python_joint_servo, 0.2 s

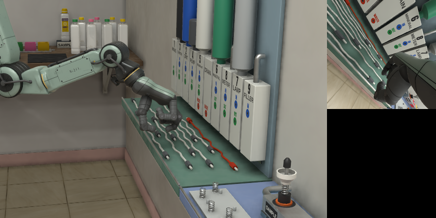R joints 31 11 102 0 -70 -37, 579 -309 72, -2 -41 -91, 100 -4 0, 15, tips 22 32 129, 23 79 130, 8 53 90, -13 48 80. Torso joints 690. Camera 163 -1747 552, 27 93 -26, 96 -28 2
arm.servo_j([0.538, 0.187, 1.783, -0.006, -1.215, -0.643])
arm.gripper.move(0.015)
arm.move_thumb(0.022, 0.032, 0.129)
arm.move_index(0.023, 0.079, 0.130)
arm.move_middle(0.008, 0.053, 0.090)
arm.move_ring(-0.013, 0.048, 0.080)
torso.move(0.690)

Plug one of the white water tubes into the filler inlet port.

arm.servo_j([0.528, 0.170, 1.767, -0.037, -1.164, -0.643])
arm.gripper.move(0.012)
arm.move_thumb(0.022, 0.033, 0.128)
arm.move_index(0.024, 0.077, 0.130)
arm.move_middle(0.008, 0.052, 0.089)
arm.move_ring(-0.013, 0.048, 0.079)
